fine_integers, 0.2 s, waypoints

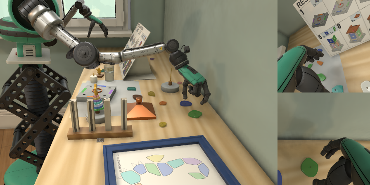R 585 -594 874, 0 0 -100, 57 -82 0, 57, tips 15 11 124, 23 83 125, 6 83 125, -10 40 66, -21 39 59. L 377 268 990, -5 0 -100, -100 0 5, 96, tips 15 12 123, 21 -106 124, 4 -106 125, -13 -107 122, -28 -104 102. Base. Camera 80 -1322 1268, 32 86 -40, 94 -35 0
58466,-59392,87357,-29954,-9402,63,5703,1466,1097,12443,2342,8289,12522,604,8311,12517,-971,3994,6593,-2131,3941,5912,37735,26762,98985,21969,-21986,-554,9600,1503,1199,12308,2111,-10568,12423,401,-10621,12529,-1256,-10690,12154,-2816,-10437,10222,0,0,0

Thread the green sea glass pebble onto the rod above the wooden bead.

58453,-59435,87315,-29963,-9435,104,5717,1470,1075,12441,2340,8307,12523,601,8316,12513,-975,3986,6594,-2110,3942,5913,37741,26775,98980,21970,-21986,-555,9600,1503,1199,12308,2112,-10567,12423,401,-10621,12529,-1256,-10690,12154,-2817,-10437,10222,9,3,0
